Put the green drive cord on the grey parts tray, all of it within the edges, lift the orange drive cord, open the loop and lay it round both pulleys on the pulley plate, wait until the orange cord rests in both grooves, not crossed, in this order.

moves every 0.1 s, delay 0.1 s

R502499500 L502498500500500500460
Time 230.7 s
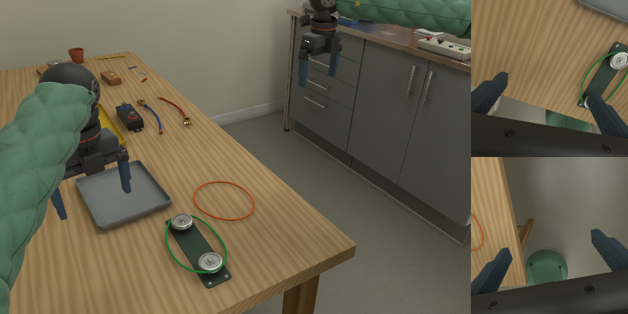C532 R557602508500600500578500563110e682563486 L438617392500600500578500563110e453577267

R502499500 L508504509500500500460
L518512524500500500460
L526519536500500501460
L529521538500501501460
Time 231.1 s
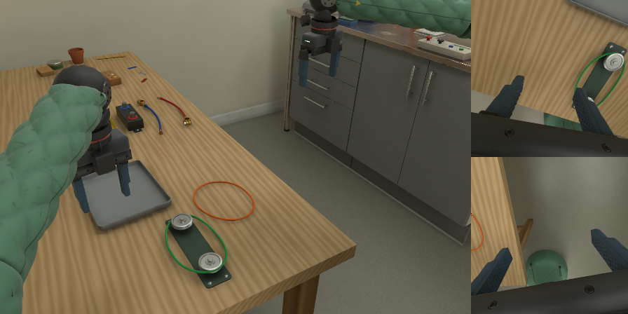C532 R557602508500600500578500563110e682563486 L442620399500600500578500563059e453578271

L531522533500502500474e501508538
L535522526500504500500
L540522517501508500500
R501497499 L544522508501512500500
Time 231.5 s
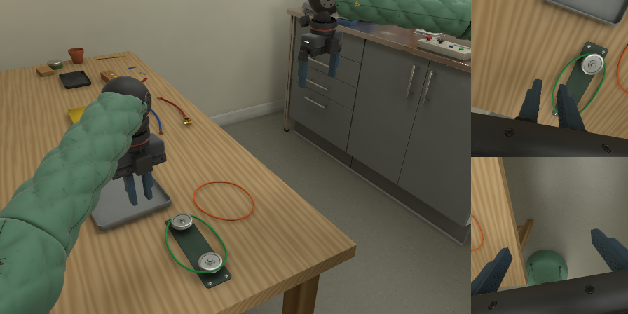C532 R557602508500600500578500563110e681563486 L455630412500600499580501559022e453581284

L545523500501514500500
L547523494500515500500
L546522491500515500500e501511505
R501499499 L545521490500516500500e501509506
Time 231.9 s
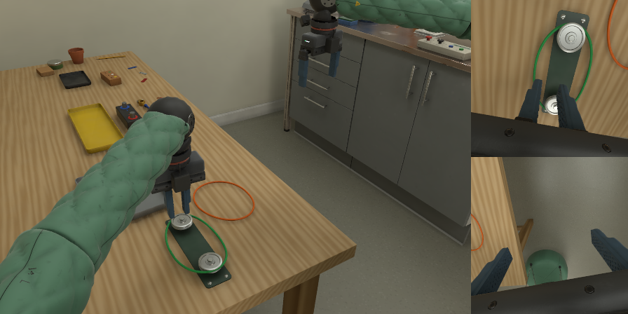C532 R557602508500600500578500563110e681563486 L474640412499600500591501542022e453586286

L545520490500516499500
L543520490500515499500
L535515492500512500500
L525511494500508500500
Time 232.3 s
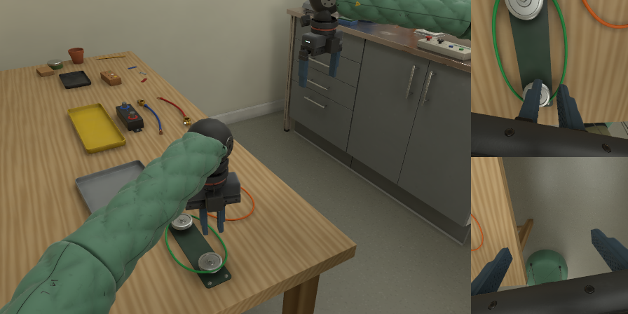C532 R557602508500600500578500563110e681563486 L492649408500600500598500521022e453590287

L514505497500504500500
hold
L501499499
hold
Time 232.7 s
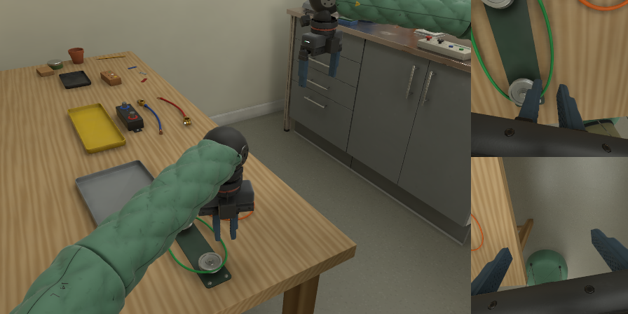C532 R557602508500600500578500563110e681563486 L496651407499600500599501516022e454591288

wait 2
L501498499
L501497499
hold
L501498499
hold
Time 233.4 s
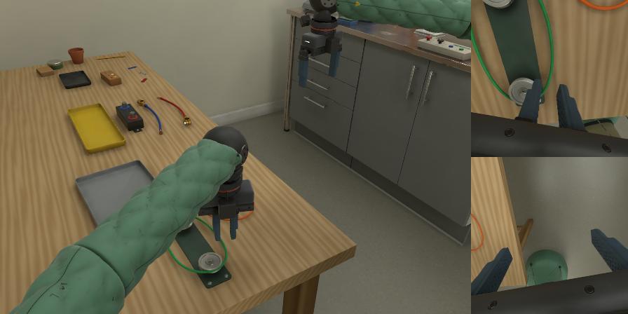C532 R557602508500600500578500563110e681563486 L496651407499600500599500516022e454591288

hold
L501505500
L501512501
L501519501
L501522500
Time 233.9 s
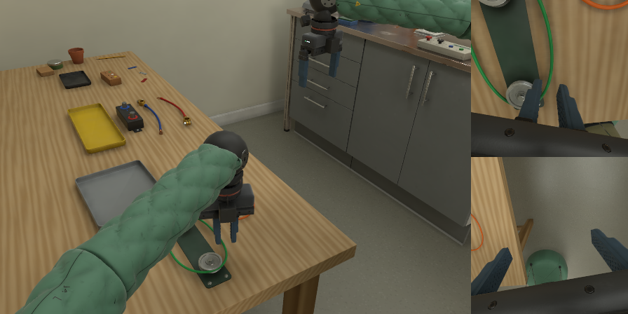C532 R557602508500600500578500563110e681563486 L496655407499600500599500516022e454593288

L500520499e502509506
L500515499
L501506500500500500500
hold
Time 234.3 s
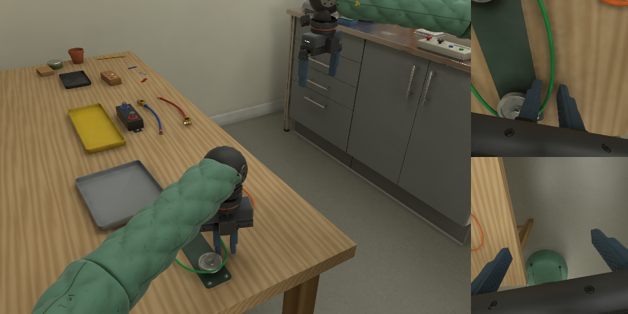C532 R557602508500600500578500563110e681563486 L496663407500600500599500516022e454596288

hold
L501498499500500500478
hold
hold
hold
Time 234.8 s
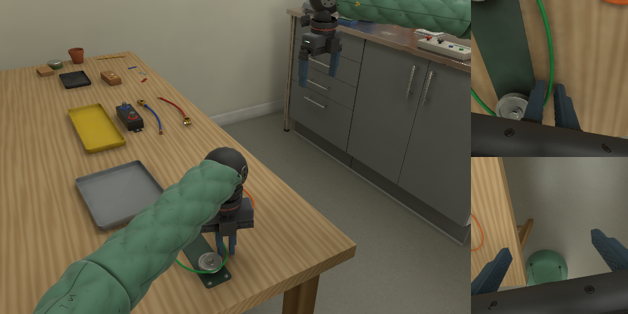C532 R557602508500600500578500563110e681563486 L497663407500600500599500516004e454596289

L500499500
hold
hold
hold
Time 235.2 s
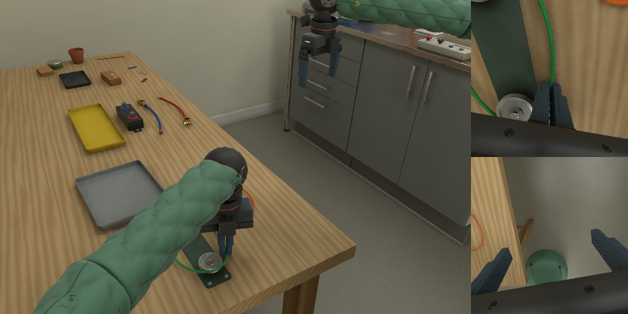C532 R557602508500600500578500563110e681563486 L496663408500600500599500516004e454596289

L502497497
L502496494500501500500
L503494488500503500500
L504493484500505500500
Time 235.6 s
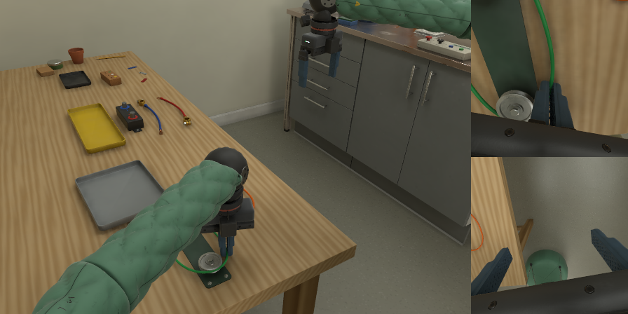C532 R557602508500600500578500563110e681563486 L497662406500600500599500515004e454596288

L505489481500507500500
L504484482500509500500
L501476488500509500500
L497468495499509499500
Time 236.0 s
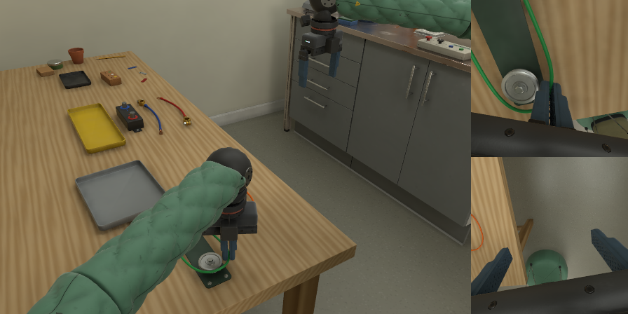C532 R557602508500600500578500563110e681563486 L498658399499600500600501505004e453594282

L493460504499509499500e499483507
L489456511500509500500e499480511
L485453518500509501500
L481453522500508500500
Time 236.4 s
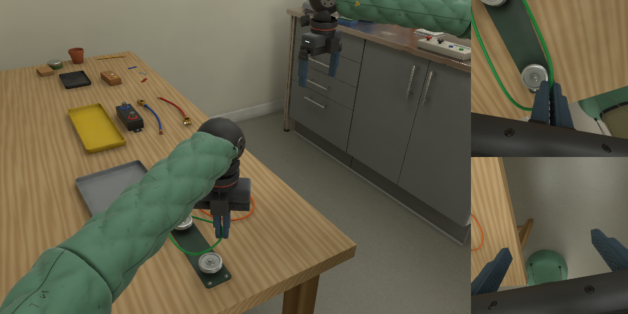C532 R557602508500600500578500563110e681563486 L494642402500600500600500492004e453587281

L477455526500508500500
L473461529500508500500
L470465533500508501500e504486532
L467471535500508501500e505487534
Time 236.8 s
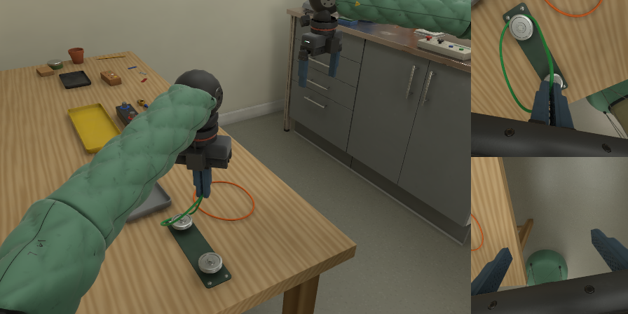C532 R557602508500600500578500563110e681563486 L484625413501600499598499480004e453580289

L465476537501507501500e506493536
L463482536501507500500e507495537
L461487533501505501500
L461491529501503501500
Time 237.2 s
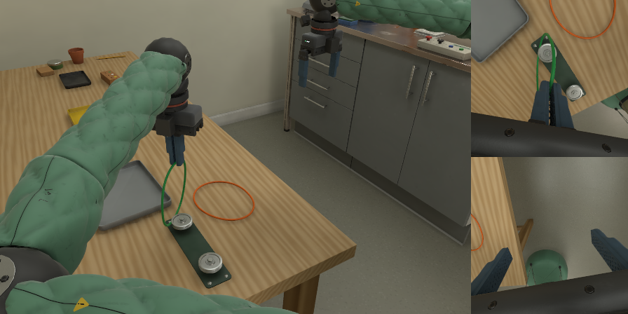C532 R557602508500600500578500563110e681563486 L469616428501600499595499470004e455575301

L460495526500500501500
L457497523500497501500
L456498520501495501500e509498529
L454499519501494501500
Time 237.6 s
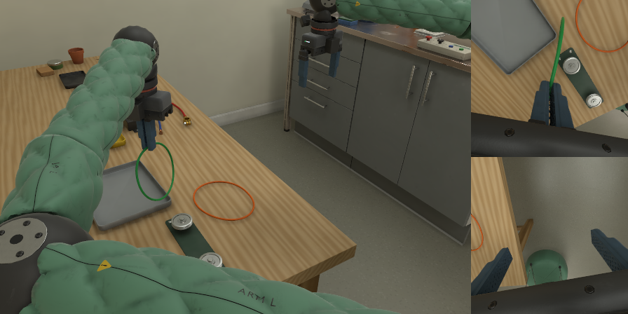C532 R557602508500600500578500563110e682563486 L451614439501600499596499471004e458574311

L453499519500494501500
L453499520500494501500
L455500519501493501500
R501499499 L458500517501494501500e518500543
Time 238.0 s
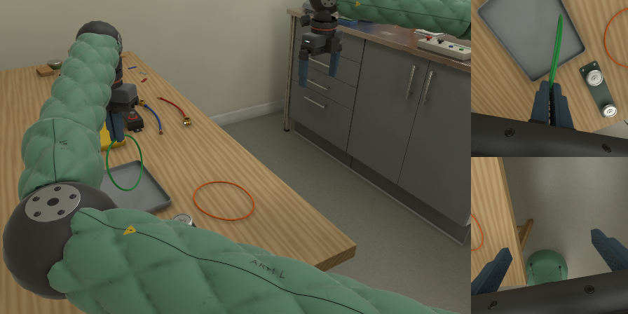C532 R557602508500600500578500563110e682563486 L432614447501600499598499479004e461573322

R501498499 L462500515500495501500e521498545
L469499512500495502500
L477501509502496503500
L483500506503497504500
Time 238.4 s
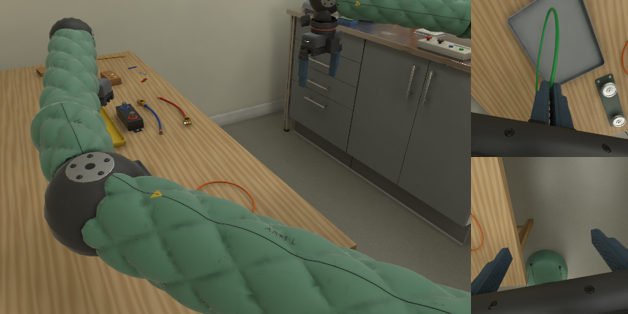C532 R557602508500600500578500563110e682562486 L417614453501600500599499486004e467571335

L490499502
L495499500502499502500
hold
hold
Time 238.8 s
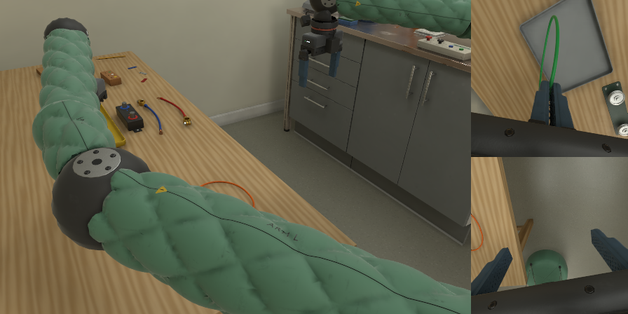C532 R557602508500600500578500563110e682562486 L413614455497600503599503488004e468571337

hold
hold
L500498499
hold
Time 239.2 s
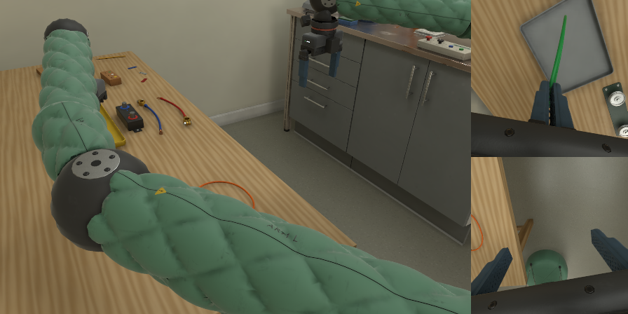C532 R557602508500600500578500563110e682562486 L413614455497600503599503488004e468571337

L501499498
L502505498499500499500
L502513498
L502523499499500499500
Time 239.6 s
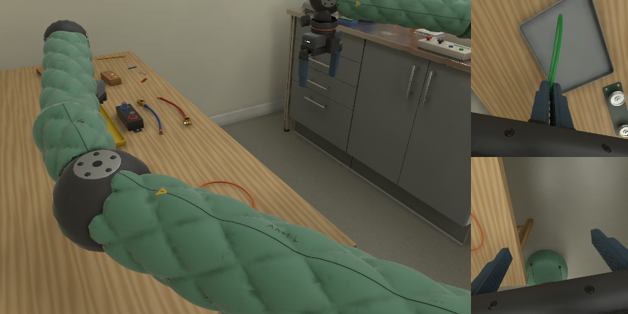C532 R557602508500600500578500563110e682562486 L414616455498600502599502488004e468572337

L503530498499500499500
L512530497499500499500e505517510
L522525496499500499500
L533518494
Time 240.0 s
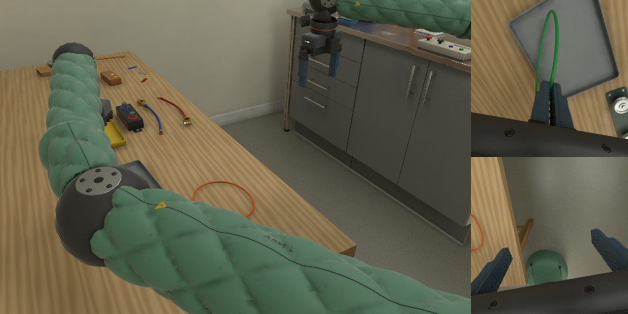C532 R557602508500600500578500563110e682563486 L417628455499600501599501488004e467577337

L540515493
L542521493
L541529494
L532537496e502523502
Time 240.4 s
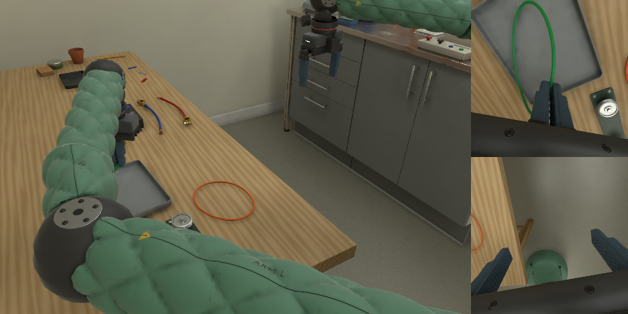C532 R557602508500600500578500563110e682563486 L432637453499600501599501488004e463582329

L523543497e504524505
L512544498e505523509
L505543497
L501532499
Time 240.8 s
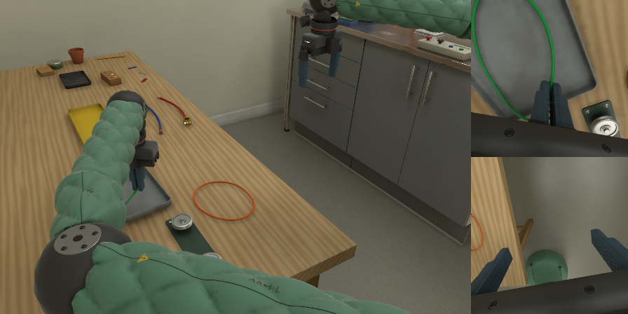C532 R557602508500600500578500563110e682563486 L440655452499600500599501488004e463590326

L501522499
L500510499
hold
hold
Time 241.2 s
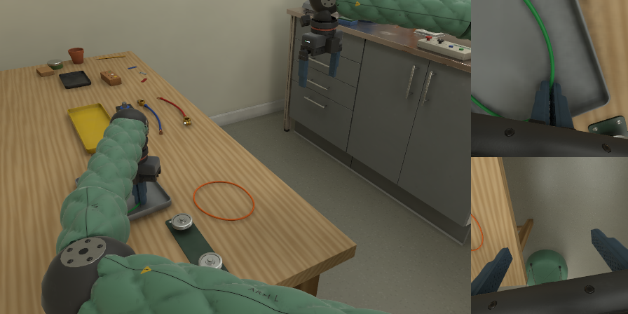C532 R557602508500600500578500563110e682563486 L440663452500600500599500488004e463595326

hold
L501499499500500500510
hold
hold
hold
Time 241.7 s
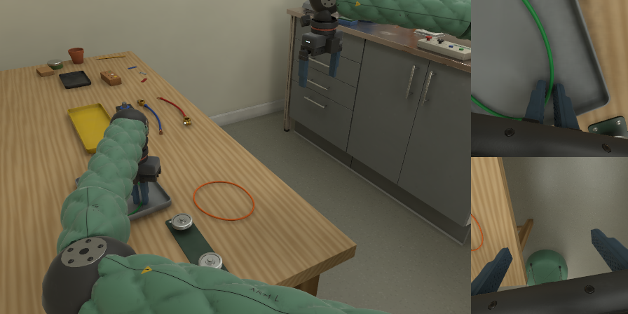C532 R557602508500600500578500563110e682563486 L440663452500600500599500488014e463595326

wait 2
R496503493500502500460 L500490499
R491509486500506500460 L500481498500500500511
R483518475500510500460 L497468496
R477525467500514500500 L493460490500500500530e500486502
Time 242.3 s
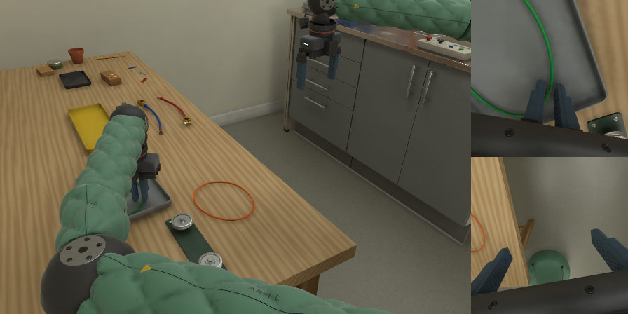C532 R556604506500600500580500560110e680564486 L440660452500600500599500488017e463594326

R473529461500516500500 L483461479e496485491
R472530460500516501500 L474470467500500500519e493489482
R472532459500516501460 L468479461e492494480
R471530460500517500460 L466479461500500499518e493494479
